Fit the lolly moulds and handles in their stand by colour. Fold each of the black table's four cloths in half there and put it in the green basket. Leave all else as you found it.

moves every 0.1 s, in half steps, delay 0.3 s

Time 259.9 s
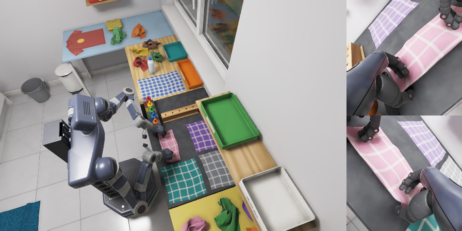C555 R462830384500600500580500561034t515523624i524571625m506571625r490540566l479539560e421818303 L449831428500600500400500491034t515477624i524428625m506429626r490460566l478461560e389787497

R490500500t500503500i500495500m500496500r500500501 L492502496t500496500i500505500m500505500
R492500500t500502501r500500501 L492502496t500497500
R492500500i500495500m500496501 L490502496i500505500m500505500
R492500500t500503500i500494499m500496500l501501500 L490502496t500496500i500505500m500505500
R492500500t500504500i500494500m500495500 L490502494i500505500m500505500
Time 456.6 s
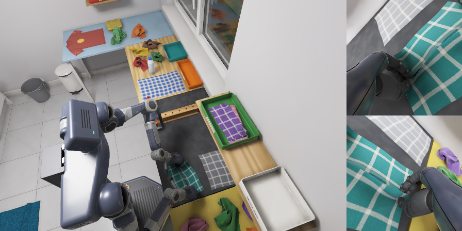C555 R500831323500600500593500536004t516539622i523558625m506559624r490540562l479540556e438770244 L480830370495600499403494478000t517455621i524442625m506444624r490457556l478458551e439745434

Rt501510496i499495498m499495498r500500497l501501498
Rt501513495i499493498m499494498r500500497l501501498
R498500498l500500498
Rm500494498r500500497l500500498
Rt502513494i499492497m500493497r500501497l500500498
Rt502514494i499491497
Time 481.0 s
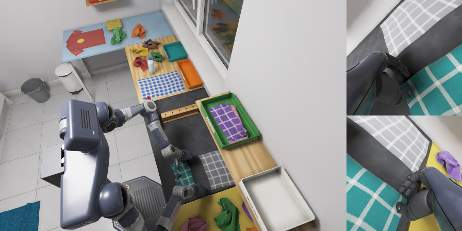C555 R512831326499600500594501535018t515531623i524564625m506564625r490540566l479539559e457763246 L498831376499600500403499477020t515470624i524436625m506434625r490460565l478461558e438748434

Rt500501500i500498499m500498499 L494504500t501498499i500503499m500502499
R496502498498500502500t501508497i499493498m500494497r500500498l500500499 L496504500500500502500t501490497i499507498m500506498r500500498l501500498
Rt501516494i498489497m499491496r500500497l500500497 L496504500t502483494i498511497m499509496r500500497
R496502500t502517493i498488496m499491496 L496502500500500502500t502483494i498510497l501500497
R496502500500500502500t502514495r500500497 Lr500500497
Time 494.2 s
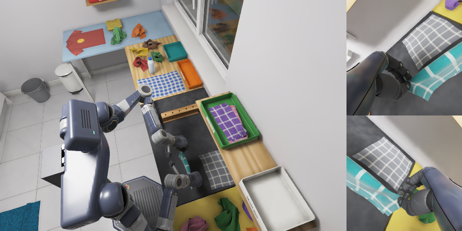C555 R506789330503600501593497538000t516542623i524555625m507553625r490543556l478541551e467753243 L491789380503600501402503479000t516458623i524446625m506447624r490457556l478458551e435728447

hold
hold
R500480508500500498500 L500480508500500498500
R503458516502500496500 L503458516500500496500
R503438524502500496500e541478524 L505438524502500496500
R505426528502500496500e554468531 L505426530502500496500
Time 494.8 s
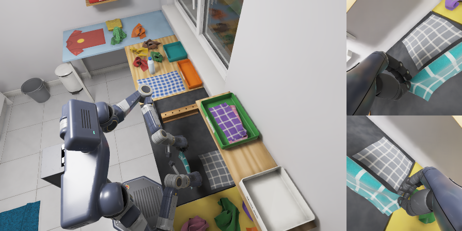C555 R506789330503600501593497537000t516542623i524555625m507553625r490543556l478541551e467753243 L491789380503600501402503479000t516458623i524446625m506447624r490457556l478458551e435728447

R508420532502500494500e556466539 L506420532502500494500e479450523
R506418534502500494500e554464543 L508418532502500494500e477450521
R506418532502500494500m499492496e550460546 L508418532502500494500e475454517
R508420532e548456546 L506420532502500494500e473458517
R508420532502500496500e544452546 L506420532502500496500e473460513
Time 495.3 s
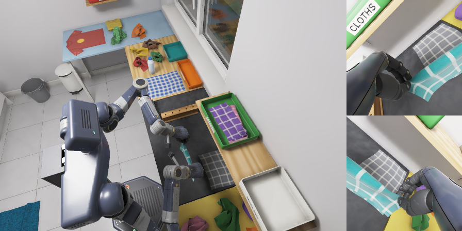C555 R509770338508600503592492537000t516542623i524555625m507553625r490543556l478541551e478747250 L493770387508600502403508479000t516458623i524446625m506447624r490457556l478458551e431718452

R508418532502500494500 L508418532502500496500
R507418530502500494500 L508418532502500496500
R507418530502500494500 L507418530502500496500e474462509
R507418530 L507418530502500494500e476462505
R505418530500500496500 L507418530e478468505
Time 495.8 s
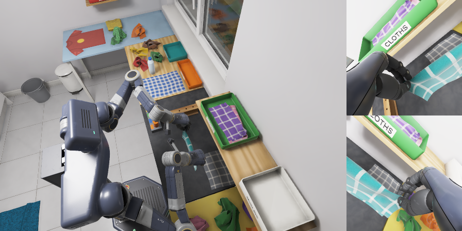C555 R512748347513599504592487537000t516542623i524555625m507553625r490543556l478541551e491734263 L496748396513599504403513479000t516458623i524446625m506447624r490457556l478458551e423707456

R508418532502500494500 L505418530500500496500e486490505
R508420532e514428531 L508418532502500496500e498504502
R509420530502500496500e507416524 L510420532502500496500e504498498
R511420529502500496500e503428528 L511420529502500496500e514502495
R522428531502498496500e502448534 L522428531e520502493
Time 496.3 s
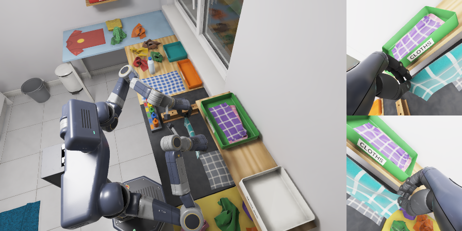C555 R514726356517598505591483537000t516542623i524555625m507553625r490543556l478541551e498719275 L499725405517598505404518479000t516458623i524446625m506447624r490457556l478458551e417699458

R536438532e500460534 L536438532502500498500e529502489
R548452532502500498500 L548452534e539506484
R556464529 L556466529
R561476527 L559476527
R561482525500500500500 L559480525500500500500
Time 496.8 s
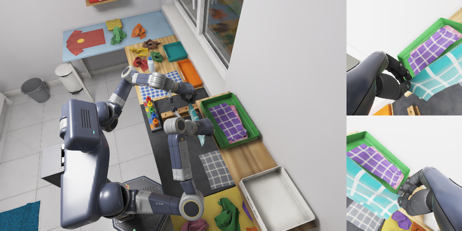C555 R523705366519598506591480537000t516542622i524555625m507553625r490543556l478541551e499700285 L507705415519598506404520480000t516458623i524446625m506447624r490457556l478458551e424699455

R557488523498500502500 L557488521498500502500
R555494519498500504500 L557494519498498504500
R555500517498500506500 L555498517498498506500e537484472
R555504515498500508500 L553502515498500508500
R547512512498500508500 L547510514498500508500
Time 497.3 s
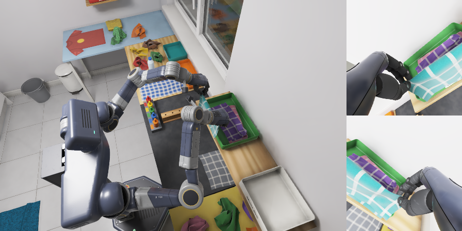C555 R538701373517598505591483538000t516542622i524555625m507553624r490543556l478541551e498697292 L522701422517598505404518480000t516458623i524446625m506447624r490457556l478458551e431698451

R539520510498500508500 L539518510498500508500
R522530505498500506500 L522528505498500506500
R508534502498500504500 L508534500498500504500
R500534498498502504500 L500534498498500504500
R498530498500502504500 L500528498498500504500
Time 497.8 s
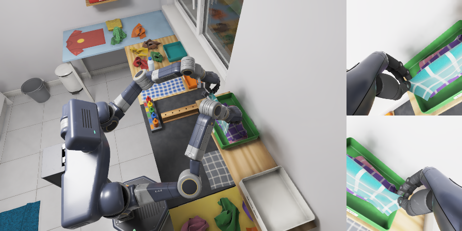C555 R551705377508600502592491538000t516542623i524555625m507553624r490543556l478541551e497696301 L535705426509600503403509479000t516458623i524446625m506447624r490457556l478458551e441695443

R498518498500500502500 L498518498
hold
hold
hold
hold
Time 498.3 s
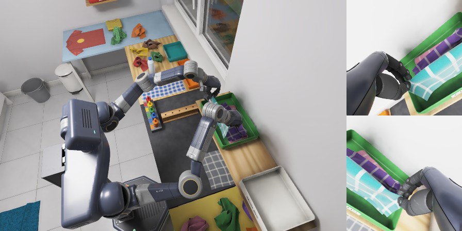C555 R552712377505600501592495538000t516542623i524555625m507553624r490543556l478541551e497700302 L536712426505600501402505479000t516458623i524446625m506447624r490457556l478458551e442699443

hold
R498498496 L498496496
R498498494
L498498496
hold
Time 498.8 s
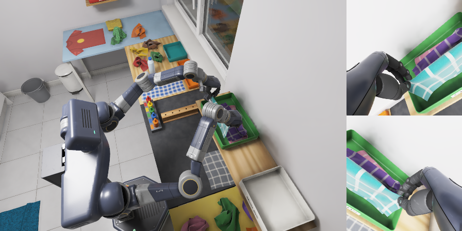C555 R552712377505600501592495538000t516542623i524555625m507553624r490543556l478541551e497700302 L536712426505600501402505479000t516458623i524446625m506447624r490457556l478458551e442699443

R496498498
hold
hold
hold
hold
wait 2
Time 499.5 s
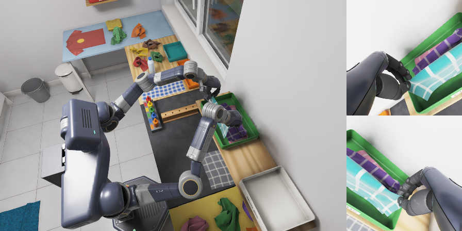C555 R551712377505600501592495538000t516542623i524555625m507553624r490543556l478541551e498700302 L536712426505600501402505479000t516458623i524446625m506447624r490457556l478458551e442699443

hold
hold
hold
hold
hold
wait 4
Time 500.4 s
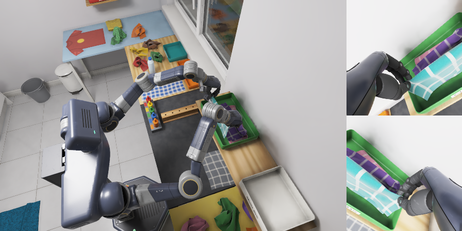C555 R551712377505600501592495538000t516542623i524555625m507553624r490543556l478541551e497700302 L536712426505600501402505479000t516458623i524446625m506447624r490457556l478458551e442699443

hold
hold
hold
hold
hold
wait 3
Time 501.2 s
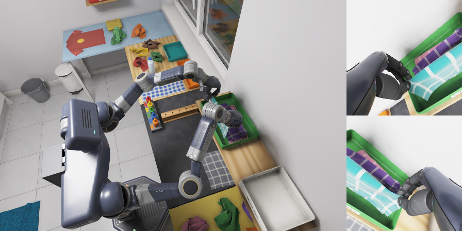C555 R551712377505600501592495538000t516542623i524555625m507553624r490543556l478541551e497700302 L536712426505600501402505479000t516458623i524446625m506447624r490457556l478458551e442699443

hold
hold
hold
hold
hold
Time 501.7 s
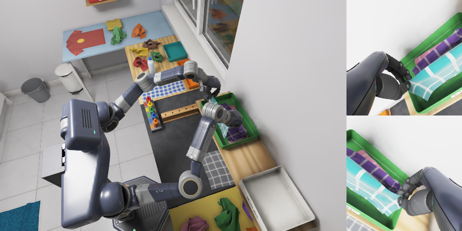C555 R551712377505600501592495538000t516542623i524555625m507553624r490543556l478541551e497700302 L536712426505600501402505479000t516458623i524446625m506447624r490457556l478458551e442699443

hold
hold
hold
hold
hold
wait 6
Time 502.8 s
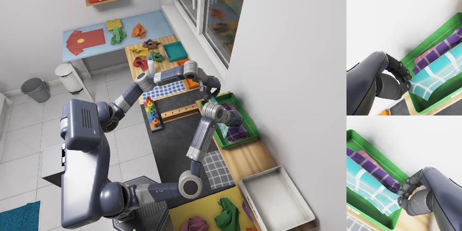C555 R551712377505600501592495538000t516542623i524555625m507553624r490543556l478541551e497700302 L536712426505600501402505479000t516458623i524446625m506447624r490457556l478458551e442699443

hold
hold
hold
hold
R500510498500500502500 L500510498
R504524500 L504522500500500502500e504506498
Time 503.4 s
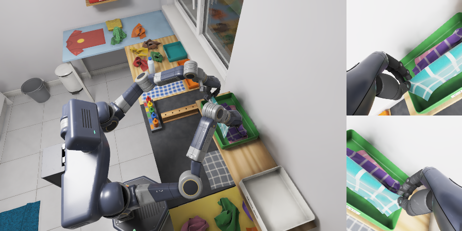C555 R551712377505600501592495538000t516542623i524555625m507553624r490543556l478541551e497700302 L536712426505600501402505479000t516458623i524446625m506447624r490457556l478458551e442699443

R508530502500500502500 L510530502
R510530502500500502500 L512530501500500502500
R512530501 L514530503500500502500
R514530501500500502500 L518528505500500502500
R516530503 L520530505
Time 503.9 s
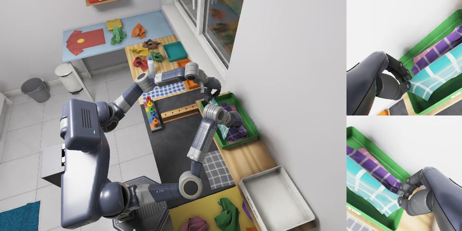C555 R553716377504600501593496538000t516542623i524555625m507553624r490543556l478541551e498702302 L537716427504600501402504479000t516458623i524446625m506447624r490457556l478458551e442700443

R518530505 L520530505498500502500
R518530505498500500500 L520528505
R518528505 L522528505
R520526505500500500500 L524528507
R520526505 L524526507
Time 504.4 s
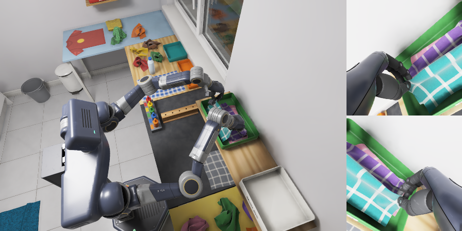C555 R557725379502600501593498538000t516542623i524555625m507553624r490543556l478541551e498706304 L543725428502600500402502479000t516458623i524446625m506447624r490457556l478458551e446704441

R520526505 L524526505
R520526503 L522526505
R518524503 L518522505
R516520503 L516518503502500498500
R514516503502500498500 L514516503
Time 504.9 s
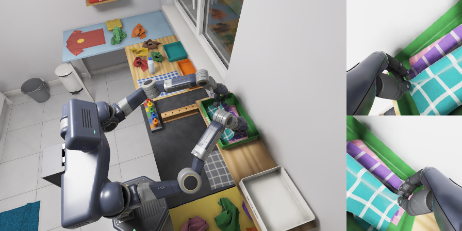C555 R564733380502600500593499538000t516542623i524555625m507553624r490543556l478541551e497708308 L550733430502600500402502479000t516458623i524446625m506447624r490457556l478458551e450707436

R510514504502500496500 L512516503
R510514502 L510514502500500498500
R510514500 L510512502
L504508500502500498500
R498502498
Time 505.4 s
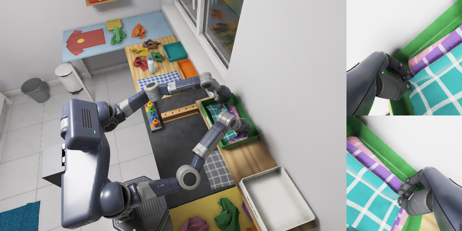C555 R569738382503600501592497538000t516542623i524555625m507553624r490543556l478541551e496709312 L556738432502600501402502479000t516458623i524446625m506447624r490457556l478458551e453709432

L496498498
hold
hold
hold
hold
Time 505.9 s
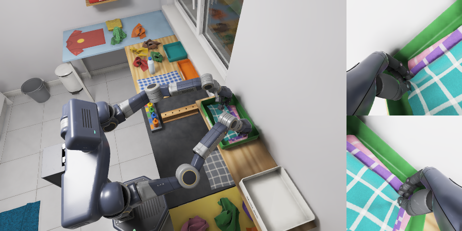C555 R571741383503600501593497538000t516542623i524555625m507553624r490543556l478541551e495710313 L557740433503600501402503479000t516458623i524446625m506447624r490457556l478458551e454710432

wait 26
R498498498 L498498498
L500500498500500498500
R498500500500500498500 L502500500500500496500
R500500500 L504500500502500494500
R500500500502500498500 L504500500502500494500
R500500498502500496500 L502500500502500494500
